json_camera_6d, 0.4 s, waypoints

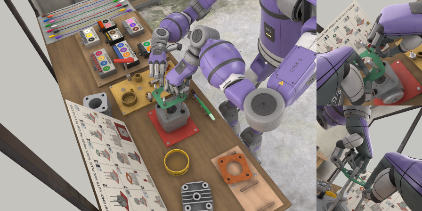R 10 -76 945, 1 100 1, -13 1 -99, 0, tips 15 31 124, 19 42 118, 6 44 74, -10 40 66. L 75 -53 932, 15 62 77, 88 -43 17, 6, tips 15 -32 106, 18 -61 108, 6 -45 64, -10 -41 57. Base. Camera 891, -11 -59 -80
{"right": {"position": [0.010, -0.076, 0.945], "rotation": [0.992, -0.008, -0.127, -0.127, 0.011, -0.992], "gripper": 0.000, "thumb": [0.015, 0.031, 0.124], "index": [0.019, 0.042, 0.118], "middle": [0.006, 0.044, 0.074], "ring": [-0.010, 0.040, 0.066]}, "left": {"position": [0.075, -0.053, 0.932], "rotation": [-0.441, -0.658, 0.611, 0.885, -0.433, 0.173], "gripper": 0.006, "thumb": [0.015, -0.032, 0.106], "index": [0.018, -0.061, 0.108], "middle": [0.006, -0.045, 0.064], "ring": [-0.010, -0.041, 0.057]}, "base": [0.000, 0.000, 0.000]}

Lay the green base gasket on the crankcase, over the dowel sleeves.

{"right": {"position": [0.015, -0.066, 0.938], "rotation": [0.992, -0.012, -0.129, -0.129, 0.004, -0.992], "gripper": 0.023, "thumb": [0.015, 0.031, 0.124], "index": [0.011, 0.095, 0.125], "middle": [0.006, 0.044, 0.074], "ring": [-0.010, 0.040, 0.066]}, "left": {"position": [0.076, -0.051, 0.930], "rotation": [-0.443, -0.663, 0.604, 0.884, -0.434, 0.173], "gripper": 0.016, "thumb": [0.016, -0.026, 0.107], "index": [0.017, -0.070, 0.107], "middle": [0.006, -0.044, 0.070], "ring": [-0.010, -0.040, 0.062]}, "base": [0.000, 0.000, 0.000]}
